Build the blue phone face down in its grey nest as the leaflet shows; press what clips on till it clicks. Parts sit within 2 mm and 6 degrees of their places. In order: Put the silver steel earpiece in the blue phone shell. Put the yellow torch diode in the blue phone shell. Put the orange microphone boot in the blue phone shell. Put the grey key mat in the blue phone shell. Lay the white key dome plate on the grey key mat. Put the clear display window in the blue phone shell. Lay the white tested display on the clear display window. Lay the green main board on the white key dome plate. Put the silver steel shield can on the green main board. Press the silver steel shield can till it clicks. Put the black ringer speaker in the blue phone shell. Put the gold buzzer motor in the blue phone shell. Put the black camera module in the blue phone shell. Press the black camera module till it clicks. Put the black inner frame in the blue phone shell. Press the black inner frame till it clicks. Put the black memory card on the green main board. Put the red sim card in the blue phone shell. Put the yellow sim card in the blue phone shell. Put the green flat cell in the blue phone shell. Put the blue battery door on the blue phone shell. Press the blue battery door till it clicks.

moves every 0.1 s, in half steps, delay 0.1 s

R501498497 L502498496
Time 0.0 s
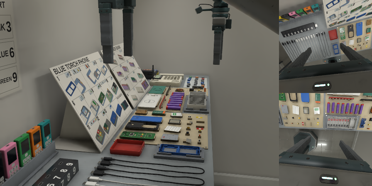C515 R581548549500600500532500595128e665471559 L487529445500600500532500595128e527476371

B500496500
B502486500
R503498501 L503498501 B503472501
B505460501
B506451500
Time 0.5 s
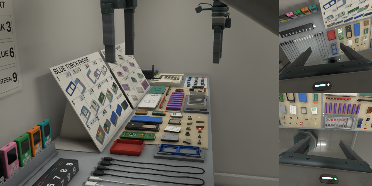C515 R582547556500600500532500595128e666471565 L488529452500600500532499595128e528476377

B506445500
B506443501
B506445501
B506451501
B505460501
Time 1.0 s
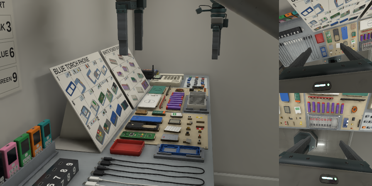C515 R589548587500600499532501595128e672471594 L495529483500600500532500595128e535476406

B503471500
B501485500
hold
hold
hold
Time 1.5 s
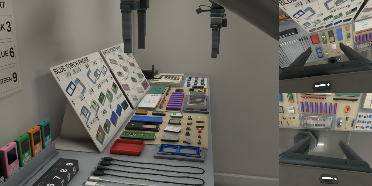C515 R591548596500600500531500595128e675471607 L497529492500600500532500595128e537476418

hold
hold
hold
hold
hold
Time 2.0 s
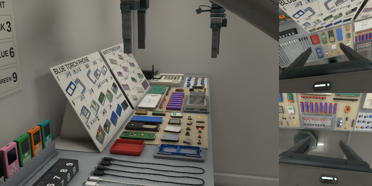C515 R591548597500600499531501595128e675471607 L497529493500600500532500595128e538476419

hold
hold
hold
L515512494500500500460
L527526487500498500460
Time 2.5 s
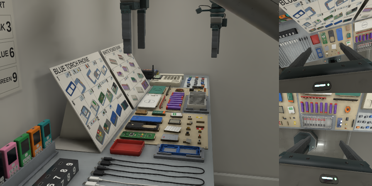C515 R590548597500600500531500595128e675471607 L497529492500600500532500595128e538476418

L549550476500498500460
L566570471500496500460
L580586467500496500460
L587592466502496499478e492514438
L589596467502496499500
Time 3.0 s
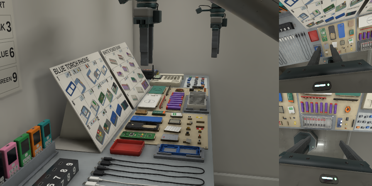C515 R590548596500600500531500595128e675471607 L508542488499600499529501596029e536478409

L589596467502496499500
L589596467501496497500
L588598465501496497500e491520468
L588598465501496497500
L588598465500496500500
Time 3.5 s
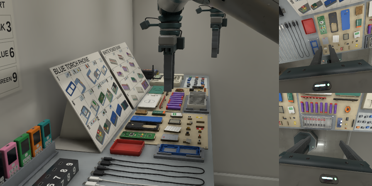C515 R590548597500600500531500595128e675471607 L526562482499600500527500596028e535481398

L588598465500494500500
L587598466
L583600468501496497500e484530505
L580598470501496497500
L567588475501496497500
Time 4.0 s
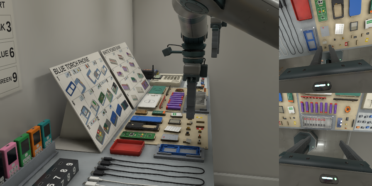C515 R590548597500600500531500595128e675471607 L543583475499600500523500597028e532485396

L551572480
L531554486
L517536493
L507520496
hold
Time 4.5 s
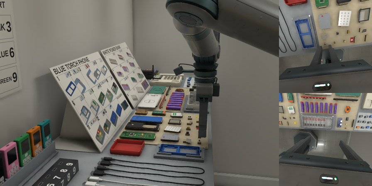C515 R590548597500600500531500595128e675471607 L551595473500600500522500598028e529491399

L501502497
L501500497
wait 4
L502498496
hold
hold
hold
L501498497
hold
hold
L501500497
L501504497500498500500
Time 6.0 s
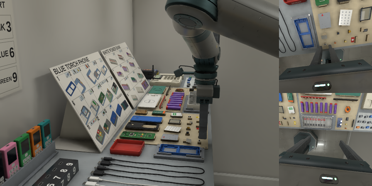C515 R590548597500600500531500595128e675471607 L551596472500600500522500598028e529492399

L501510497
L501514497
L501514497e498504508
L502514496e498504508
L502514496
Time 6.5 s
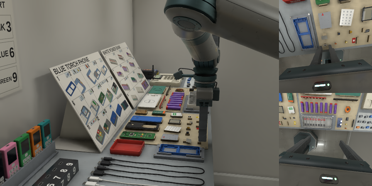C515 R590548597500600500531500595128e675471607 L551599472500600500521500598028e528493399

L503514498
L502514499
L502512499
L501512497
L501510497
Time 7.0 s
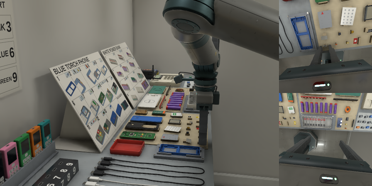C515 R590548597500600500531500595128e675471607 L551602472500600500521500598028e528495400

L501510497
L501508497
L501508497
L501498497
hold
hold
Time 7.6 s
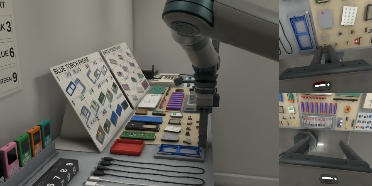C515 R591548597500600500531500595128e675471607 L551603472500600500521500598028e527496401

hold
hold
hold
L502488499
L502480499500500500492
L502480499
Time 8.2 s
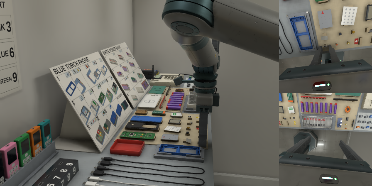C515 R590548597500600500531500595128e675471607 L551602472500600500521500598028e527496401

L501490497
hold
hold
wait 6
L502498499501500502492
hold
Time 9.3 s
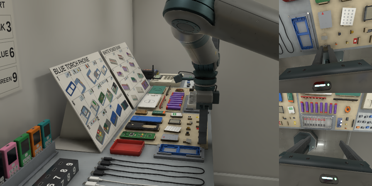C515 R590548597500600500531500595128e675471607 L551601472500600500521500598020e528495400

hold
hold
L501496497
L501494497
L501486497
L501478497
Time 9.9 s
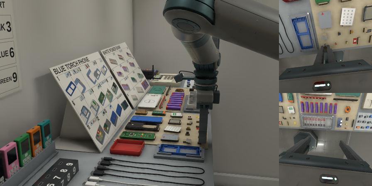C515 R590548597500600500531500595128e675471607 L551600472500600500521500598014e528494400

L489468493
L468460484
L439460471
L409466458e510500429
L387478448e508512426
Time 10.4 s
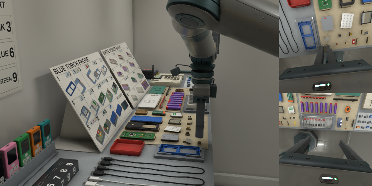C515 R590548597500600500531500595128e675471607 L547594470500600500521500598014e529492394

L374492446e504524431
L382508448e500532444
L405522456
L435530468
L465530483
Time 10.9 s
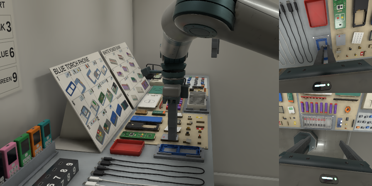C515 R590548596500600500531500595128e675471607 L524593461501600500521500598014e530496381

L486526492
L496518498
L501510497
hold
hold
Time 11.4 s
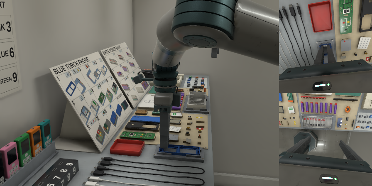C515 R590548597500600500531500595128e675471607 L519598459500600500521500598014e529500380

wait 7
L502500499
L501502502
L503506501
L502508499
L501508497
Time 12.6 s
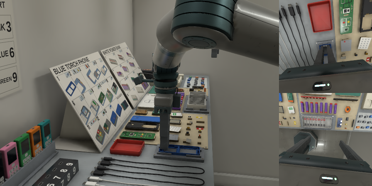C515 R590548597500600500531500595128e675471607 L519599459500600500521500598014e529500380

L501506497
L501506497
L501506497
L501498497
hold
hold
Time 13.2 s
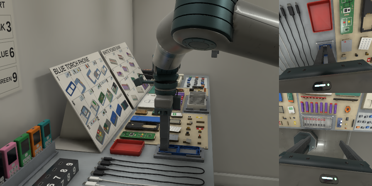C515 R591548596500600500531500595128e675471607 L519600459499600500521500598014e529501380

hold
hold
hold
L502498499500500500504
hold
hold
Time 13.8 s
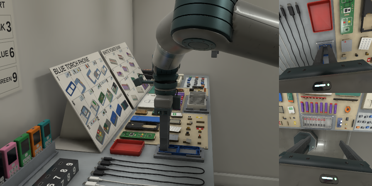C515 R590548596500600500531500595128e675471607 L519600459500600500521500598018e529501380

L502496499
L502492499
L502484499
L503474498
L512468509
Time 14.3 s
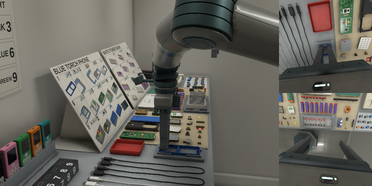C515 R590548596500600500531500595128e675471607 L519599459500600500521500598018e529501380

L527464523500500500504
L549468548
L566472570e494472570
L580482586e493472592
L587488591e495474602
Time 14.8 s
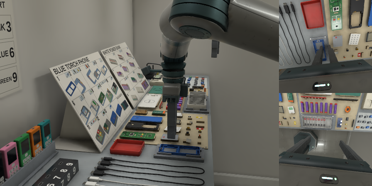C515 R590548596500600500531500595128e675471607 L527593467500600500521500598022e529496386

L590494591e497480606
L590498591e500484611
L589504590e503490614
L588510588e506496614
L575518574e504506599
